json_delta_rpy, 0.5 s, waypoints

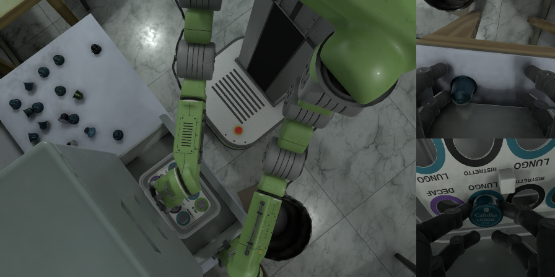R 536 154 59, 40 -4 -91, 15 99 2, 27, tips 18 -21 147, 18 22 147, -18 14 144, -18 -15 145. L 463 406 5, 1 -15 -99, 100 6 0, 86, tips 19 51 147, 18 -51 147, -18 -50 147, -18 51 147. Base. Camera 371 177 1230, -5 -6 -100, -78 63 0

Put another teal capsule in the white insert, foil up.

{"right": {"position": {"x": 0.3, "y": 0.0, "z": -0.3}, "grip": 0.33, "thumb": {"thumb_x": 0.0, "thumb_y": -7.5, "thumb_z": -0.2}, "index": {"index_x": 0.0, "index_y": 7.6, "index_z": 0.0}, "middle": {"middle_x": 0.0, "middle_y": 13.0, "middle_z": 2.0}, "ring": {"ring_x": 0.0, "ring_y": -13.0, "ring_z": 2.0}}, "left": {"position": {"x": 0.4, "y": 0.2, "z": 0.2}, "rotation": {"roll": -0.1, "pitch": -0.4, "yaw": -0.4}, "grip": 0.41, "thumb": {"thumb_x": 0.0, "thumb_y": -13.2, "thumb_z": 0.0}, "index": {"index_x": 0.0, "index_y": 23.1, "index_z": 0.0}, "middle": {"middle_x": 0.0, "middle_y": 23.1, "middle_z": 0.0}, "ring": {"ring_x": 0.0, "ring_y": -23.0, "ring_z": 0.0}}, "base": {"forward": -0.4, "left": -0.6, "turn_left": 0.0}}
